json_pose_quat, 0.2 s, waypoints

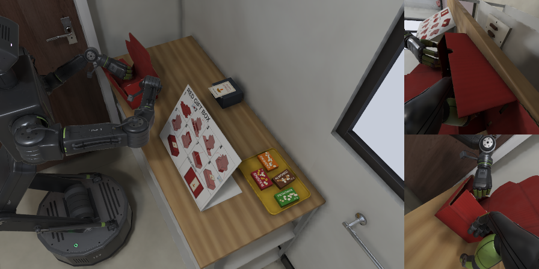R 512 86 73, 24 7 -97, -13 99 4, 42, tips 15 17 125, 22 73 125, 4 75 124, -11 84 121, -27 79 109. L 487 316 29, 73 20 -66, -25 97 2, 0, tips 18 -40 124, 16 -53 125, 7 -45 62, -10 -43 56, -22 -42 51. Base. Camera 233 -984 1188, 29 54 -79, 90 -44 3
{"right": {"position": [0.512, 0.086, 0.073], "rotation": [0.121, -0.061, 0.990, 0.028], "gripper": 0.042, "thumb": [0.015, 0.017, 0.125], "index": [0.022, 0.073, 0.125], "middle": [0.004, 0.075, 0.124], "ring": [-0.011, 0.084, 0.121], "little": [-0.027, 0.079, 0.109]}, "left": {"position": [0.487, 0.316, 0.029], "rotation": [0.409, -0.112, 0.903, 0.061], "gripper": 0.000, "thumb": [0.018, -0.040, 0.124], "index": [0.016, -0.053, 0.125], "middle": [0.007, -0.045, 0.062], "ring": [-0.010, -0.043, 0.056], "little": [-0.022, -0.042, 0.051]}, "base": [0.000, 0.000, 0.000]}

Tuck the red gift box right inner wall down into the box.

{"right": {"position": [0.507, 0.087, 0.064], "rotation": [0.112, -0.068, 0.991, 0.005], "gripper": 0.044, "index": [0.022, 0.075, 0.125], "middle": [0.004, 0.076, 0.124], "ring": [-0.011, 0.085, 0.121], "little": [-0.027, 0.080, 0.109]}, "left": {"position": [0.487, 0.310, 0.024], "rotation": [0.405, -0.106, 0.907, 0.050], "thumb": [0.014, -0.068, 0.111], "index": [0.022, -0.026, 0.110], "middle": [0.007, -0.045, 0.063]}, "base": [0.000, 0.000, 0.001]}
